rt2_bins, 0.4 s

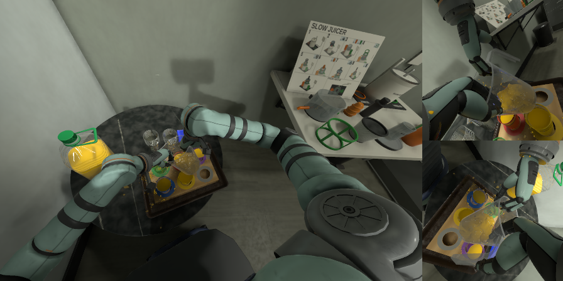R 482 -188 682, -6 -55 -83, 40 75 -52, 45, tips 12 11 105, 17 68 105, 3 69 105. L 482 -77 639, -5 -28 -96, -58 79 -20, 0, tips 14 -35 104, 18 -45 105, 4 -45 104. Base. Head -29 39. Camera 245 -42 1172, 42 -37 -83, -45 -88 17

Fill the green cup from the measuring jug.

0 126 124 119 163 109 127 160 128 128 128 128 128 128 128 128 128 128 128 135 163 109 127 255 128 128 128 128 128 128 128 128 128 128 128 128 128 128
